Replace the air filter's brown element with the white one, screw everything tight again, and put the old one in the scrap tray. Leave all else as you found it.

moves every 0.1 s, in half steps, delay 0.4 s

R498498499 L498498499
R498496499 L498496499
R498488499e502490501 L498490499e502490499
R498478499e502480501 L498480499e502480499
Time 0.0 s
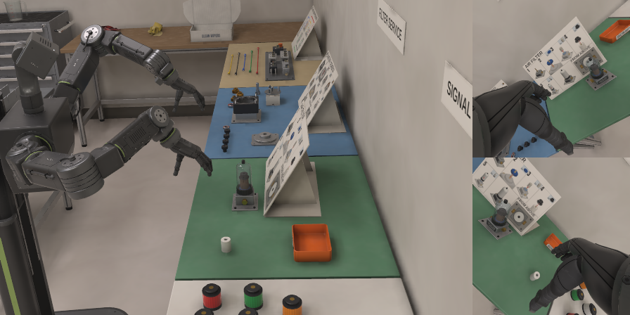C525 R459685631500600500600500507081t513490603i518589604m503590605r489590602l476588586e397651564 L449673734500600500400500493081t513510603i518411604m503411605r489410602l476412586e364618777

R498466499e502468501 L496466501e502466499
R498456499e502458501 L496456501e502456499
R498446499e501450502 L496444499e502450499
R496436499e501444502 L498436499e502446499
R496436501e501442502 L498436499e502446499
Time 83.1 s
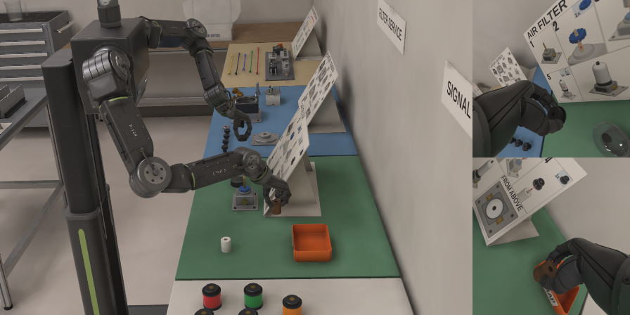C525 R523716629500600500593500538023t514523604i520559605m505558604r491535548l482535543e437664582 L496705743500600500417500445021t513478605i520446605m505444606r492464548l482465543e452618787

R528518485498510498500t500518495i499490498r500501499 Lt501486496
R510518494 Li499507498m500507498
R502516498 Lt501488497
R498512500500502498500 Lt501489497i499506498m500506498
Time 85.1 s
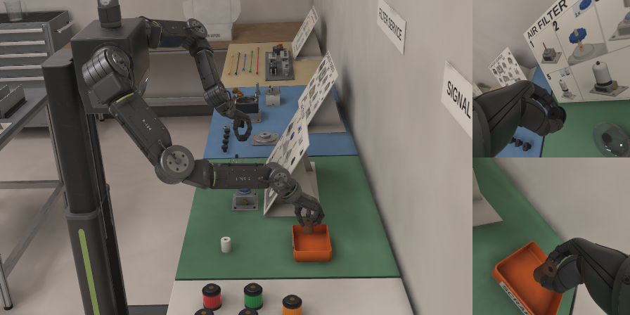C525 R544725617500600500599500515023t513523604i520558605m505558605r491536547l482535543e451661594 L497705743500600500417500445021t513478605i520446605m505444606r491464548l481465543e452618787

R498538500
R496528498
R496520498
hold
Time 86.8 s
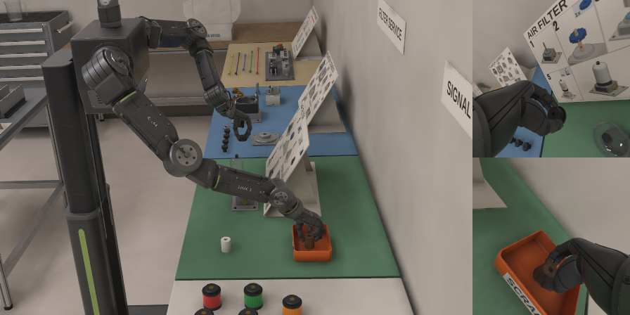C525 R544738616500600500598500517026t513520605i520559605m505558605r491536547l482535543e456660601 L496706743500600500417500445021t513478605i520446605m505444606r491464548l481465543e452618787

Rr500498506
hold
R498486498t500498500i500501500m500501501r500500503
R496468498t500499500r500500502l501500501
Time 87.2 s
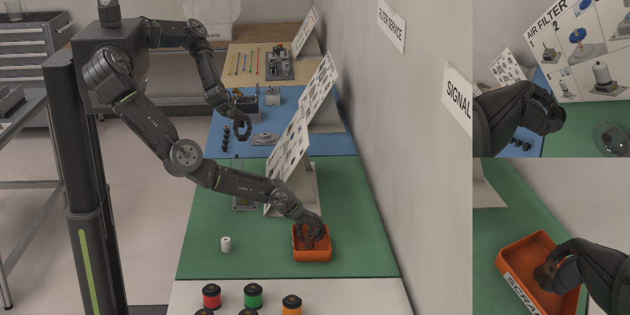C525 R544738616500600500598500517032t513518605i520563605m505562605r491536547l482535543e456660601 L497705743500600500417500445021t513478605i520446605m505444606r491464548l481465543e452618787

R492444498t500498500i500502500m500502500r500500502l501500501
R482424498500498500500m500502500l500500501
R456424501t500498500i500502500m500502500l500500501e451506433
R422444502500494500500r500500501l500500502
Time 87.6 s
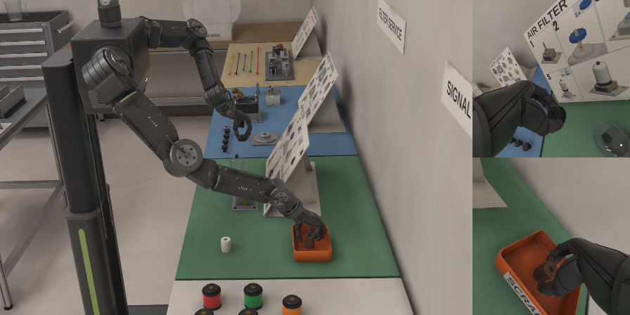C525 R544738616500600500598500517039t513513605i520566605m505565605r491534553l482533547e456660601 L497706743500600500417500445021t513478605i520446605m505444606r491464548l481465543e452618787

R392472502500492500500t500498500m500501500
R376494503502490502500t500499500m500501500
R370502503502490502500t500499500i500501500m500501500
R370506503502490502500m500501500
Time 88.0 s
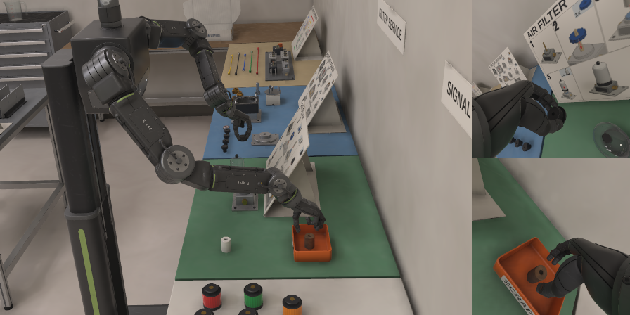C525 R542727616501600500598500518043t513511605i520567605m506567605r492534555l482533548e450662593 L497706743500600500417500445021t513478605i520446605m505444606r491464548l481465543e452618787

R370508503500490502500t500499500i500501500m500501500
R370508505500492502500i500501500
R368508505502492502500t500499500i500501500m500501500
R370508505502492502500t500499500
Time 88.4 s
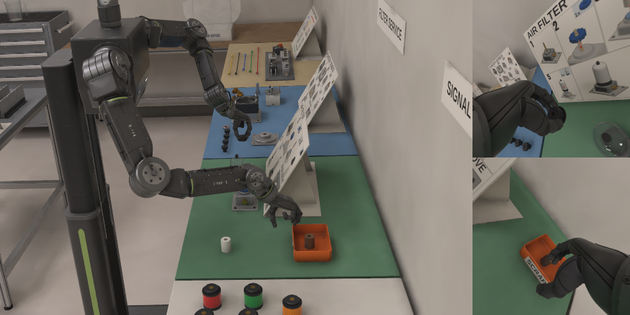C525 R523724617501600500597499522046t512510605i520568605m506569605r492534555l482533550e433664581 L496705743500600500417500445021t513478605i520446605m505444606r491464548l481465543e452618787

R380508503502492500500t500499500i500501500m500501500
R400508502500492500500
R428510502
R456514501500496502500
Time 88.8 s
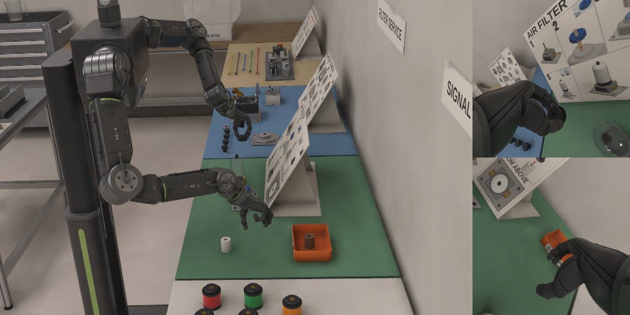C525 R502725617501600499596500527047t512509605i520569605m506569605r492534555l482533550e416663573 L497705743500600500417500445021t513478605i520446605m505444606r491464548l481465543e452618787

R476518501
R490520500
R494516500
hold
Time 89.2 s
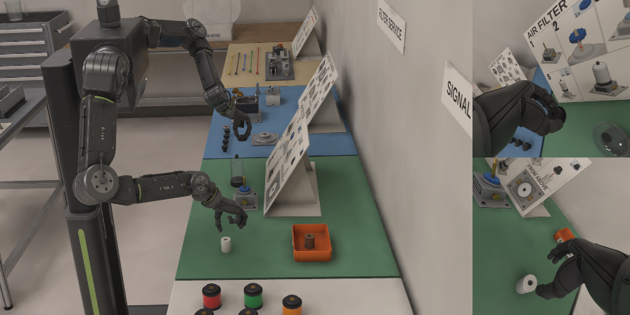C525 R484726618501600500595499531049t512509605i520570605m506570605r492534555l482533550e403660568 L496705743500600500417500445021t513478605i520446605m505444606r491464548l481465543e452618787

hold
R498500500
hold
hold
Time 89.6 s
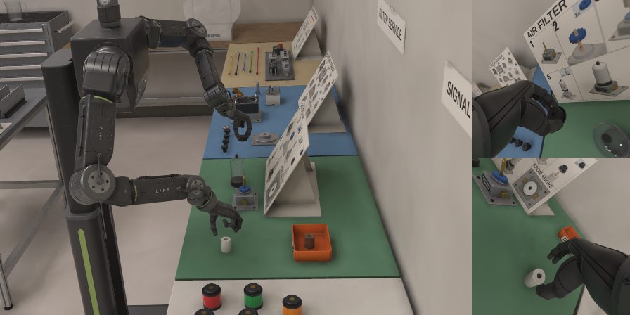C525 R481729618500600500595500532049t512509605i520570605m506570605r492534555l482533550e402661569 L497706743500600500417500445021t513478605i520446605m505444606r491464548l481465543e452618787

hold
R500514500
R500530498t500502500i500497500m500497500
R500542498t500505500
R498542500t500502500i500498500m500498500
R498536500t500506500i499497500m500497500
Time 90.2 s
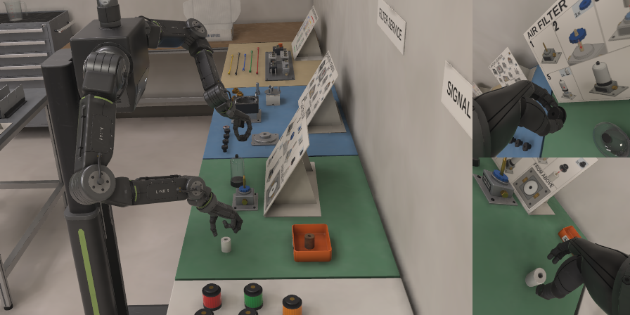C525 R481730618500600500595500532049t512509605i520570605m506570605r492534555l482533550e402661569 L497705743500600500417500445021t513478605i520446605m505444606r491464548l481465543e452618787

R498528500t500499500i499500500m499500500
R498516500t500499500
Ri500501500m500501500
hold
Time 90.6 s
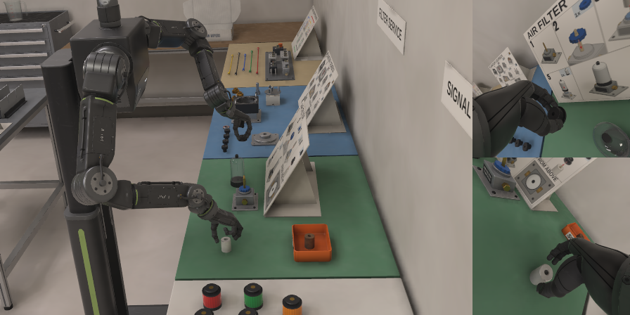C525 R481737618500600500595500532044t512512605i520568605m506568605r492534555l482533550e402663571 L497705743500600500417500445021t513478605i520446605m505444606r491464548l481465543e452618787

hold
Rt500503500i501497500m500497500
Rt500509500i500492500m500491500
Rt500506500i500493500m500493500
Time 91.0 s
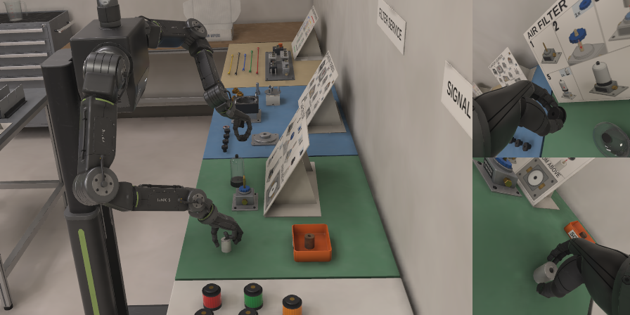C525 R481740618500600500595500532044t512511605i519567605m505567605r492534555l482533550e402664573 L496705743500600500417500445021t513478605i520446605m505444606r491464548l481465543e452618787

Rt501507499i500497499m500497499r500500499
Rt500501500i500498500m500498500r501500500
Rt500504500i500495500m500495500r500500501
Ri500496500m500496500r500500501
Rt500502500i500499500m500499500
Rt501510497i500497499m500497498r500500498l500500499
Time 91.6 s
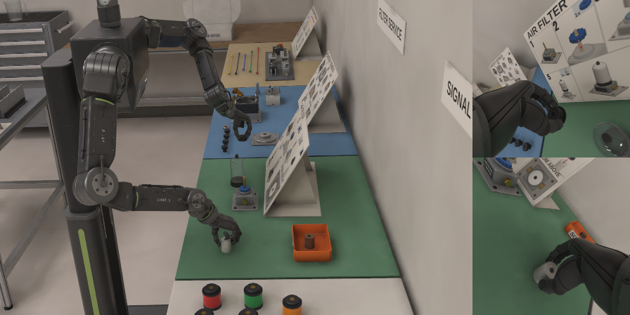C525 R481740618500600500595500532030t513518605i520561605m505560605r492534555l482533550e402664573 L496705743500600500417500445021t513478605i520446605m505444606r491464548l481465543e452618787

Rt502518495i499493498m500493497l501500498
R498496500t502520493i499491497m500491496r500500497
R498478500t501518495l501500498
R498452500t501519494i499489497m499490496r500500498l501500498
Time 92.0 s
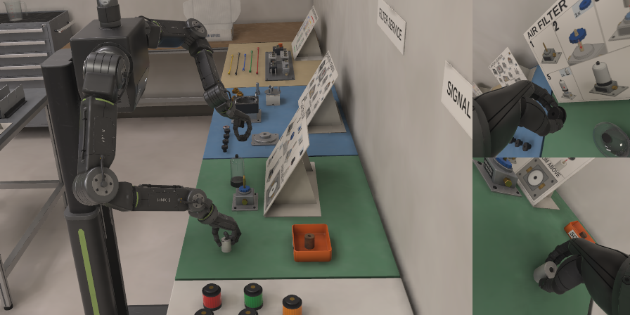C525 R481740618500600500595500532026t513519605i520558605m505558605r492534556l482533550e402664573 L496705743500600500417500445021t513478605i520446605m505444606r491464548l481465543e452618787

R500418500m499490497r500500498
R500392506r500500498l500500498
R505384528500498500500e515476470
R509392556500496500500t502519494r500500498l500500498
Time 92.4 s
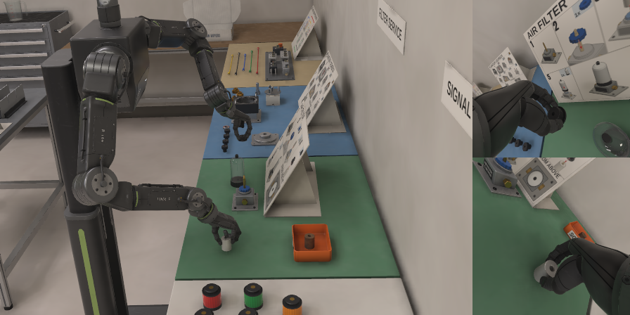C525 R481738618500600500595500532023t513522604i520558605m506557604r492534553l483533548e402664573 L497705743500600500417500445021t513478605i520446605m505444606r491464548l481465543e452618787

R516418588500494500500
R522444612500492500500r500500498l500501498
R525468628500490500500
R525478632500490500500
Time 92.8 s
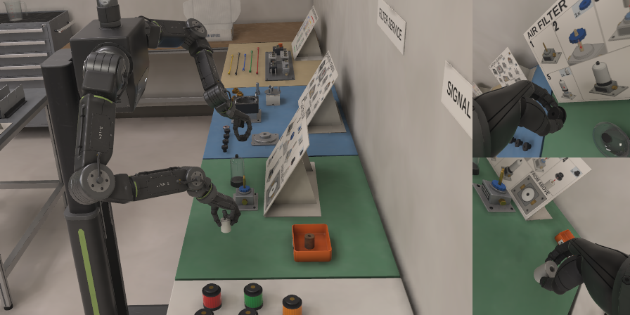C525 R482721620500600500595500532022t513522604i520557605m505557605r492534551l482533546e402659567 L496705743500600500417500445021t513478605i520446605m505444606r491464548l481465543e452618787

R525484634502490500500r500501499l500501499
R525486632502490500500
R525486632502490500500
R525486632500490500500
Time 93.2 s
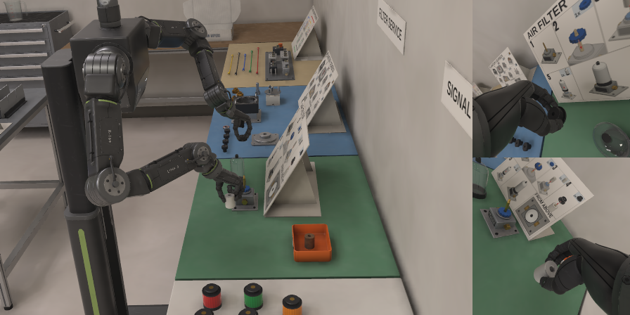C525 R486712639500600499593500537022t513522604i520557605m505557605r492533549l482534544e409666575 L497705743500600500417500445021t513478605i520446605m505444606r491464548l481465543e452618787

R525486632500490498500m500491497r499501499
R525488630500490498500
R522488618502492498500
R518492598502494500500
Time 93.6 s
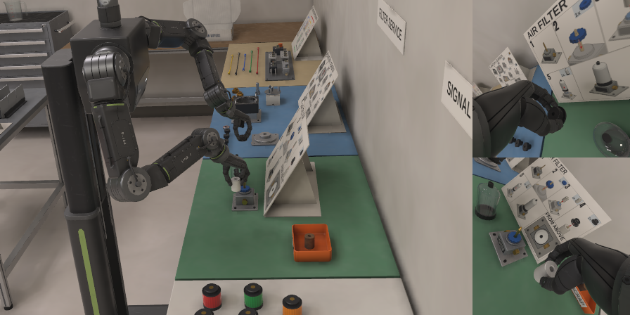C525 R491709662500600500591500542022t513522604i520557605m505557605r492534548l482535543e419674593 L497705743500600500417500445021t513478605i520446605m505444606r491464548l481465543e452618787

R511498566502496500500
R505506538
R500514516e510496510
R500518504e506498500
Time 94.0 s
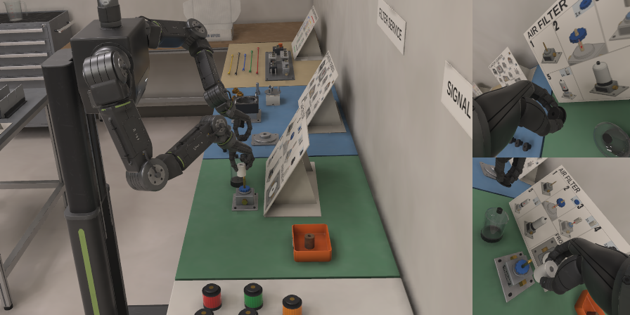C525 R495708683500600499589500546022t513522604i520557605m505557605r491535547l482535543e428676611 L497706743500600500417500445021t513478605i520446605m505444606r491464548l481465543e452618787

Lm500505498
hold
R498500496
hold
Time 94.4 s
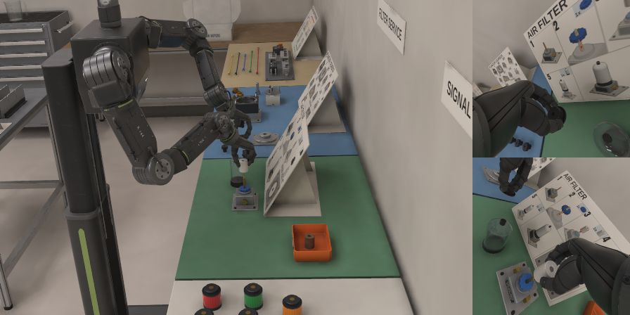C525 R496709691500600500588500548022t513522604i520557605m505557605r491535547l482535543e432676619 L496705743500600500417500445021t513478605i520446605m505444606r491464548l481465543e452618787

Lt501491498
hold
hold
hold
hold
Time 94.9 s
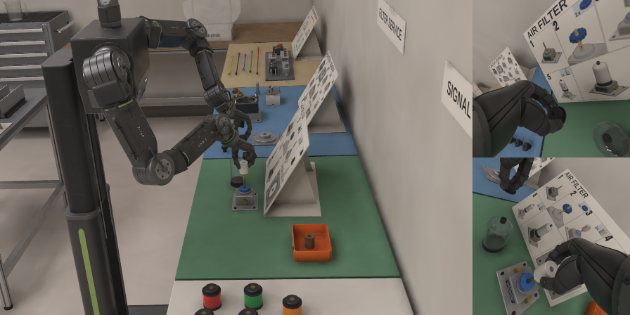C525 R497710690500600500588500548022t513522604i520557605m505557605r491535547l482535543e432676618 L497706743500600500417500445021t513478605i520446605m505444605r491464548l481465543e452618787

hold
R498508496
R498516494
R498524494
R498526496
R498536498
R498544500
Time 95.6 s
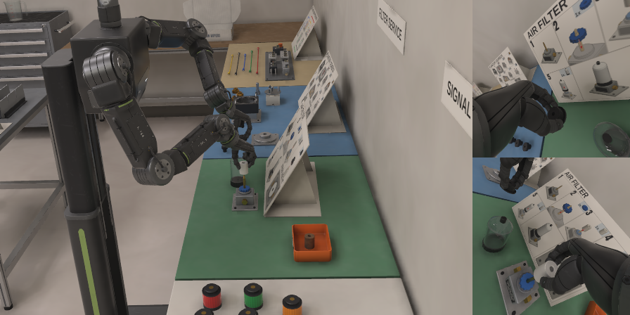C525 R497711690500600500588500548022t513522604i520557605m505557605r491535547l482535543e432676618 L497706743500600500417500445021t513478605i520446605m505444605r491464548l481465543e452618787

R498548498
R498544498
R498534498
R498524498
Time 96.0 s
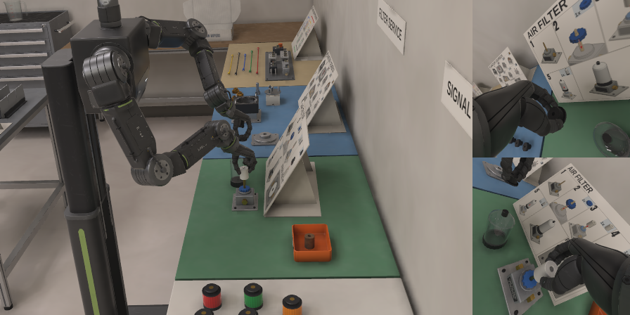C525 R497716690500600500588500548022t513522604i520557605m505557605r491535547l482535543e431676618 L497706743500600500417500445021t513478605i520446605m505444605r491464548l481465543e452618787

R498514498
hold
hold
hold
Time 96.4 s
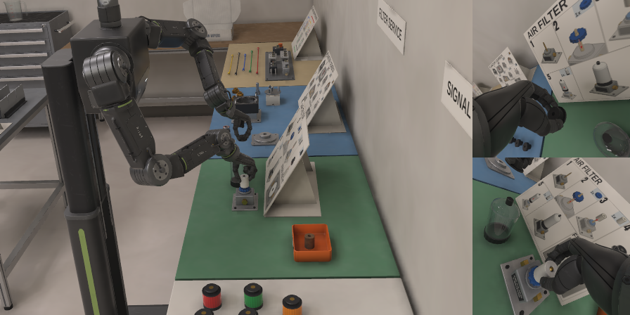C525 R497724690500600500588500548022t513522604i520557605m505557605r491535547l482535543e430676619 L496706743500600500417500445021t513478605i520446605m505444605r491464548l481465543e452618787

R498500498500496500500t501509498i499495499m500496499
R498500498500494500500t500499500i500499500m500499500
Ri500501500m500501500
Rt500499500i500502500m500502500
Rt500499500i500503500m500503500
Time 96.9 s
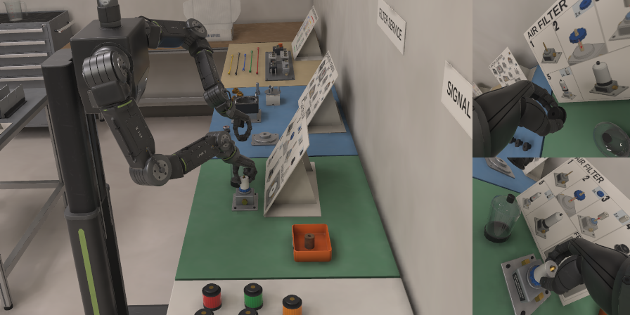C525 R497725690500600500588500548022t513522604i520557605m505557605r491535547l482535543e430676619 L496706743500600500417500445021t513478605i520446605m505444605r491464548l481465543e452618787

Rt500498500i500503500m500503500
Rt500491500i500508500m500508500r500499503l500500502
Rt500492500m500508500l500499503
Rr500498504l500499505
Rr500500505l500499504
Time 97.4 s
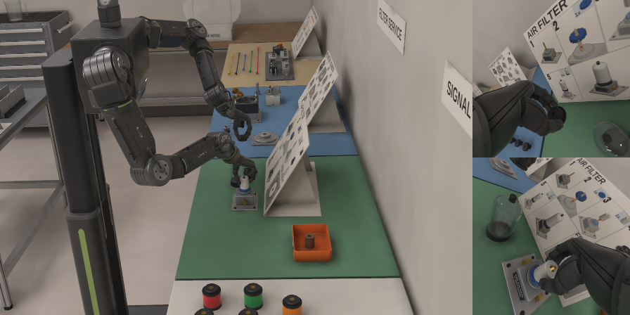C525 R497725690500600500587500550028t513519604i520560605m505559605r491535547l482535543e430676618 L497706743500600500417500445021t513478605i520446605m505444605r491464548l481465543e452618787

R498488498r500500504
R498468498
R498444492r500500502l500500501
R496422484
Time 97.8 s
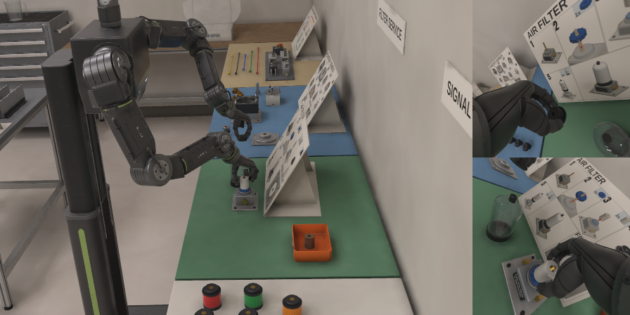C525 R497725690500600500587500550043t513512604i520567605m505567605r491533551l482534547e430676618 L497706743500600500417500445021t513478605i520446605m505444605r491464548l481465543e452618787

R491420458500504500500 L498500488500496500500
R484438424500508500500l501500501 L497502470500492500500
R478462392500512500500 L497506438500484500500e555516455
R473476375500514500500 L498510406498476500500e614486402
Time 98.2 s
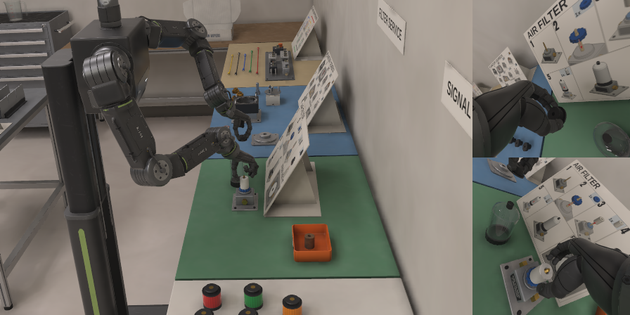C525 R497719689500600500587500550044t513511604i520568605m505568605r491534555l482533549e431676618 L497706743500600500417500445021t513478605i520446605m505444605r491464548l481465543e452618787

R471482369500514500500 L500510386500468500500e651458349
R473484369498516500500 L504508382502464500500r500499499e650444315
R475486368498516500500 L504508382504462500500t500489497i499505498m500505498e618456309
R473486371498516500500 L501508380504462500500t500488497m500506498l500500499e582478318
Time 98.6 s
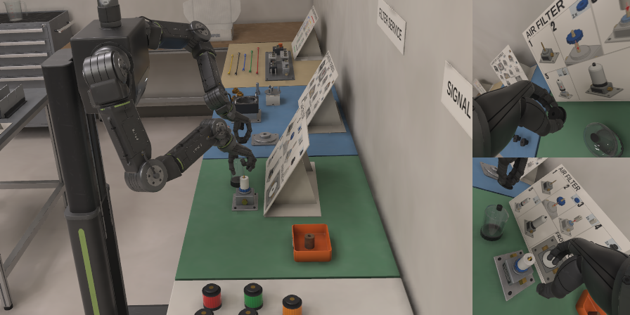C525 R494709677500600501589499546044t513511604i520568605m505568605r491534556l482533550e428676609 L496707737500600499420499440021t513478605i520446605m505444605r491464548l481465543e455620784

R471484373498514500500 L497510376502464500500t500487497i499506498e554494329
R471484373500514502500 L497510376500464500500t501486496m500507497e533504343
R471484375500514502500 L498510386500468500500t502484496i499507498m499508497e517510366
R473484375500514500500 L498510406500474500500t502485496e506510394
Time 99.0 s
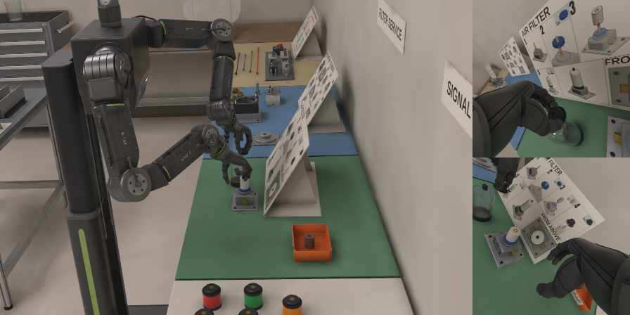C525 R490706655501600500593499538044t513511604i520568605m505568605r491534556l482533550e419674592 L497709717500600499434500425020t513478604i520446605m505445605r491464547l481465543e479614757

R478486390498512500500 L499512436500482500500e499516430
R482488412498510500500 L499514464498488500500e497512458
R487492444 L498516486e496518482
R491496474498504500500 L498518498e498514490
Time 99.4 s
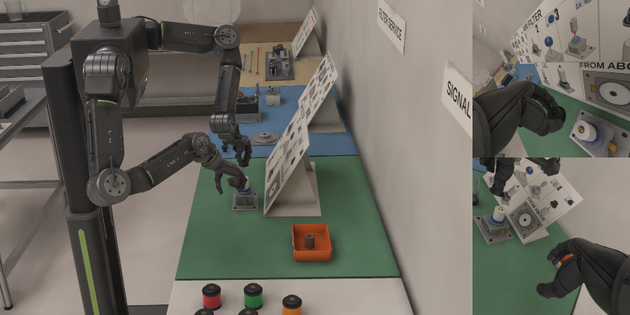C525 R485704633500600501595499530044t513511604i520568605m505568605r491534556l482533550e410666575 L497711697500600500451500413020t513478604i520446605m505445605r491464547l481465543e486613730

L498514502t500490498i499505499m501505498e498512494
Le498510498
R498498500
Li499504499
